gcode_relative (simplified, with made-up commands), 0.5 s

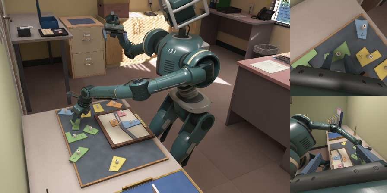R 295 -255 434, 21 91 -35, 97 -17 15, 110. L 585 -119 60, 30 -35 -89, -76 -65 0, 34. Base. Camera 787 1065 838, -41 -78 -48, -89 45 4

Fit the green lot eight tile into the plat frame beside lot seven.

T2 G91 G1 X3.1 Y-3.1 Z-21.4 A0.0 B0.0 C0.0 S27.7
